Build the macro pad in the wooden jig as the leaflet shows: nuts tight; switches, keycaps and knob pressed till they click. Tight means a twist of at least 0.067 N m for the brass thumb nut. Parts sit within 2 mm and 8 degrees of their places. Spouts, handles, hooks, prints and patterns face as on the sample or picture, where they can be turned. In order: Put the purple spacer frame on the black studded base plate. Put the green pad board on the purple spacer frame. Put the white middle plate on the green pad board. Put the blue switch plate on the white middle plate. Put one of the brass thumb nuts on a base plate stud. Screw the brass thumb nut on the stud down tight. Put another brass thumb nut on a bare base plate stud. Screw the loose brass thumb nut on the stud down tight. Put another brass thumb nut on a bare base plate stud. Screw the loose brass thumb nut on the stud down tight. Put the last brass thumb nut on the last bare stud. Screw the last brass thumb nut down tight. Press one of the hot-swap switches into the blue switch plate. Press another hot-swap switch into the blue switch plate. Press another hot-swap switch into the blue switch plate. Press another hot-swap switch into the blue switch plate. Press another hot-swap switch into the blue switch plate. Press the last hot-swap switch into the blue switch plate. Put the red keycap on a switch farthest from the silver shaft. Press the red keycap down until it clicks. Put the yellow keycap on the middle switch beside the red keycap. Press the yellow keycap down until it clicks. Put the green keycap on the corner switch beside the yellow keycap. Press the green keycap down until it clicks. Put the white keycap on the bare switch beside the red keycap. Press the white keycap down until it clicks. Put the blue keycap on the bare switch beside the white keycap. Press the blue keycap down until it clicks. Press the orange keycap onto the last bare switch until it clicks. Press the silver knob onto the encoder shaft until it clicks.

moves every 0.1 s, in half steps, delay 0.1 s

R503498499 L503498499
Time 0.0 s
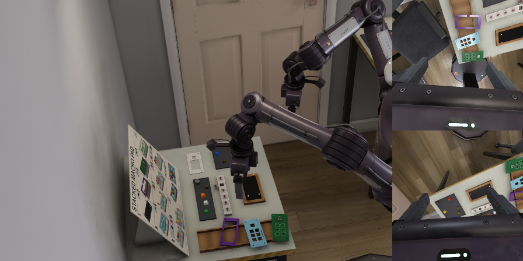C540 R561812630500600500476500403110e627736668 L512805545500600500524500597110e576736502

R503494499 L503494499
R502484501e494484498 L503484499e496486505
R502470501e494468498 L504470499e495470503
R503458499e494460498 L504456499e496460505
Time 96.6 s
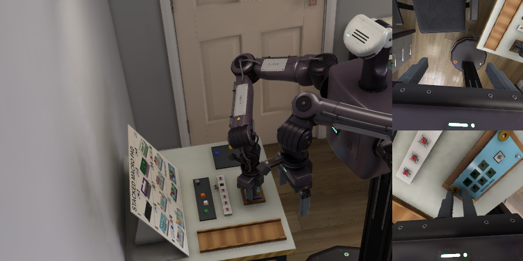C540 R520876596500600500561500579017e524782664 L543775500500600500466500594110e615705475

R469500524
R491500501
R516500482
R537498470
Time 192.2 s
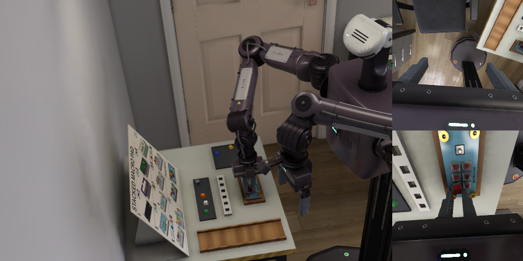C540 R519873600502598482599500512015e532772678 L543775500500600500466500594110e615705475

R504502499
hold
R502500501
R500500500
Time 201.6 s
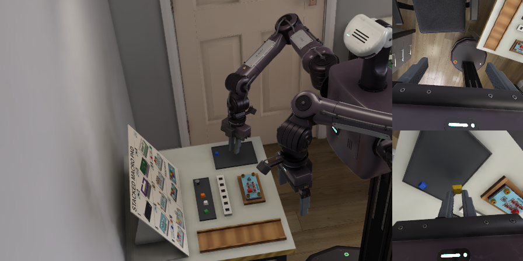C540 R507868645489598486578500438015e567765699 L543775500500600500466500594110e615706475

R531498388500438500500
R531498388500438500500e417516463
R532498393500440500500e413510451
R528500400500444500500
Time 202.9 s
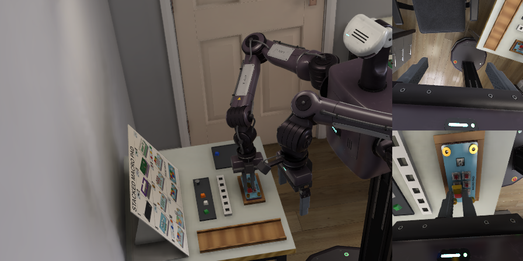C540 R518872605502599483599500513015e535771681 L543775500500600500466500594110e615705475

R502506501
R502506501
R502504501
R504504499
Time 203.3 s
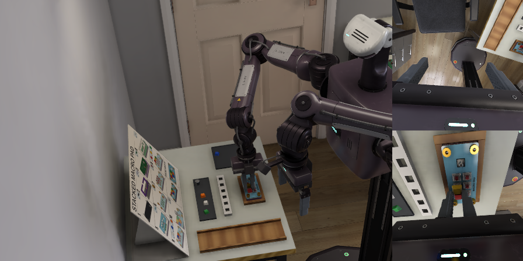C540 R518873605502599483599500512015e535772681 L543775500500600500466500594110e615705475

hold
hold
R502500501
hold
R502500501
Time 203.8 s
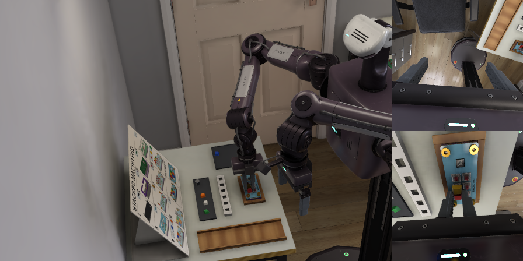C540 R518874605502599483599500513015e535772681 L543775500500600500466500594110e615705475

hold
hold
R503496499500500500497
R501494496500500500496
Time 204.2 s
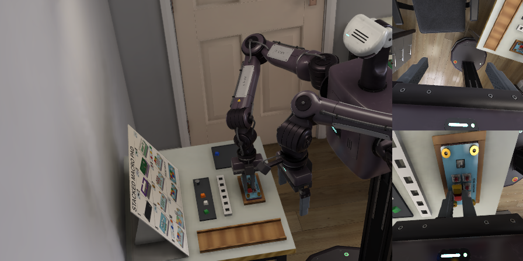C540 R518874605502599483599500512015e535772681 L543775500500600500466500594110e615705475

R501496498
hold
hold
R503498497
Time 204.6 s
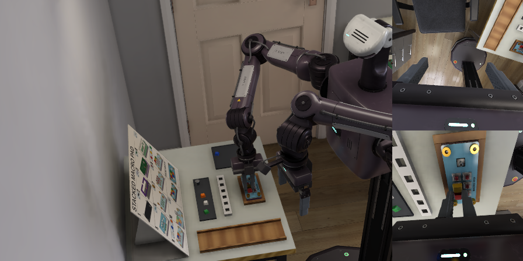C540 R518874605502599483599500513015e534772681 L543775500500600500466500594110e615705475

R502496494
R501498496
hold
R502500501
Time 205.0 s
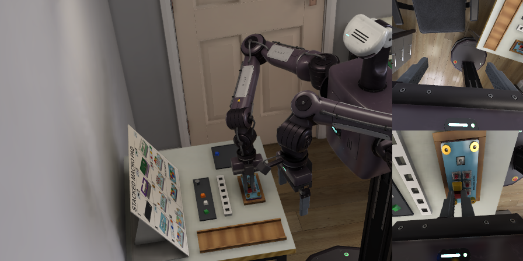C540 R518873604502599483599500512011e534772680 L543775500500600500466500594110e615705475

hold
R502500501
hold
hold
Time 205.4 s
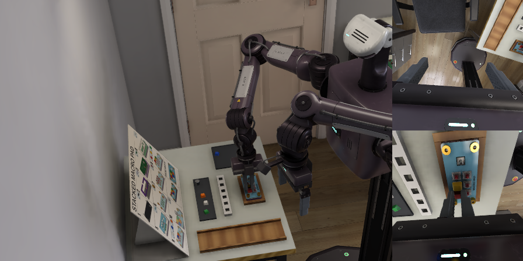C540 R518874604502599483599500512011e534772680 L543775500500600500466500594110e615705475

R502502501
hold
hold
R503498499
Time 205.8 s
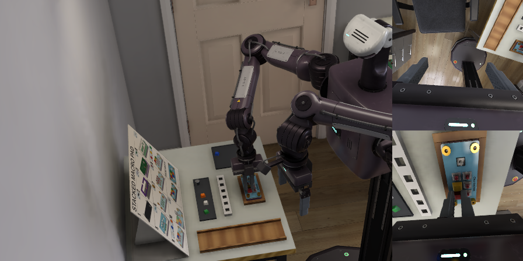C540 R518874604502599483599500512011e534772680 L543775500500600500466500594110e615705475

hold
hold
hold
R502500501500500500507
hold
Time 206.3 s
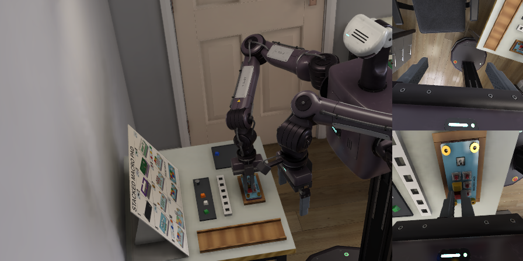C540 R518874604502599483599500512011e534772680 L543775500500600500466500594110e615705475

hold
R503498499
hold
R503492499
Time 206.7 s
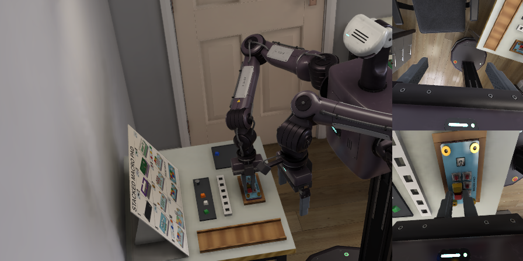C540 R518874604502599483599500512018e534772680 L543775500500600500466500594110e615705475

R500488500
R489492503
R482498505
R489502503
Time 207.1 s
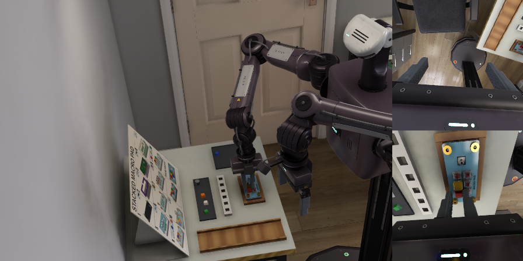C540 R517873604502599483599500512018e534772680 L543775500500600500466500594110e615705475

R498506499
R503508499
R502508501
R502508501
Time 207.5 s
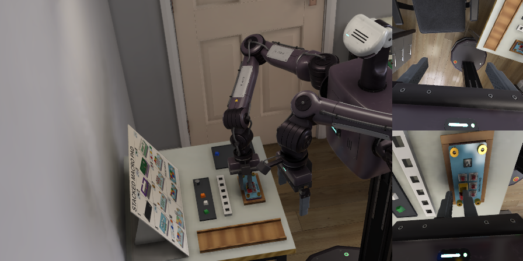C540 R515874605502598483599500513018e534772680 L543775500500600500466500594110e615705475

R502510501
R502514501
R502516501
hold
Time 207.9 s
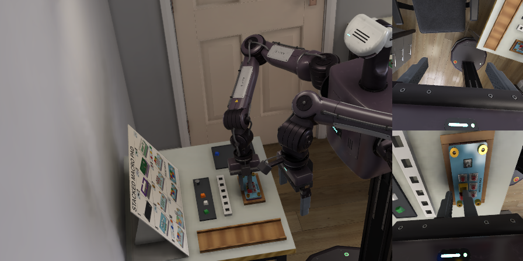C540 R515874604502599483599500513018e533772679 L543775500500600500466500594110e615705475

R502516501
hold
hold
R502502501
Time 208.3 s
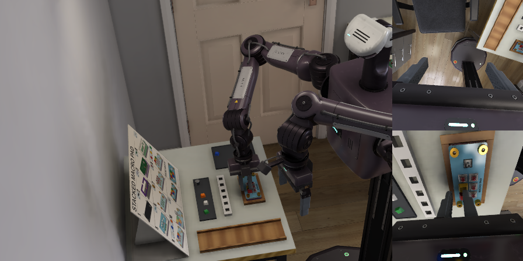C540 R515875604503599483599499513018e533772679 L543775500500600500466500594110e615705475

R500488500499500502506
R491468495499498502500
R478454484499494502500
R450464467499486502500
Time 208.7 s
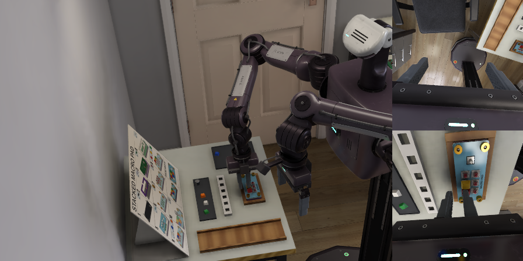C540 R513870604503599483599500514024e533772680 L543775500500600500466500594110e615705475

R421480452500478500500e445494436
R403492442500474500500e438492419
R399498441500472500500e439496407
R407508443500474500500e450500406
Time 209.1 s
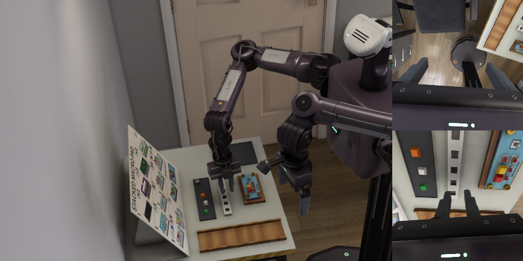C540 R495867593505598483595500531024e524770668 L543775500500600500466500594110e615705475

R418518449499478502500
R445532468499484502500
R473542485499492502500
R492538498
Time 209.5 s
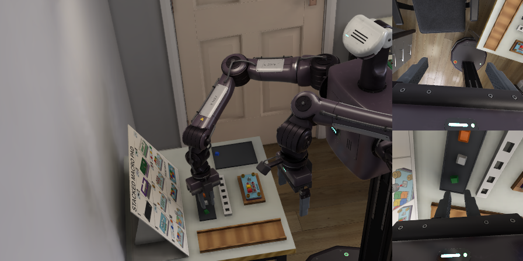C540 R479872583508598484589500545024e515771649 L543775500500600500466500594110e615705475

R499524502
R501510503
hold
hold
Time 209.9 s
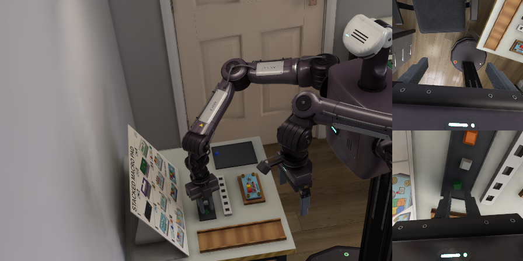C540 R479877583508598484589500545024e514774647 L543775500500600500466500594110e615705475

R502504501
R502508501
R504512501
R502514501
R502512501
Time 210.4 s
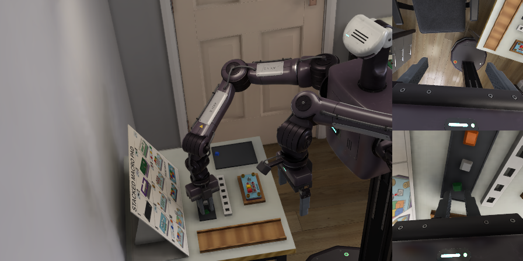C540 R479879583508598484589500545024e514775646 L543775500500600500466500594110e615705475

R503506499
R502502501
hold
hold
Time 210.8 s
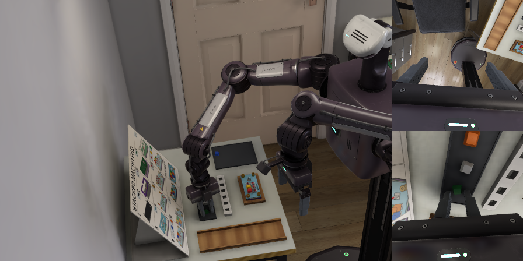C540 R479881583508598484589500545024e514776646 L543775500500600500466500594110e615705475

R503498499502500501497
R503498499502500501496
hold
hold
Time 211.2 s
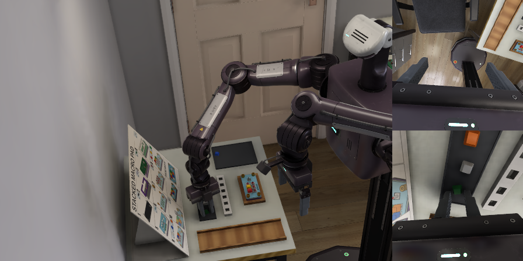C540 R479881583507599485589500545024e514776645 L543775500500600500466500594110e615705475

hold
R504498501498500499497
hold
R502498501500500500497
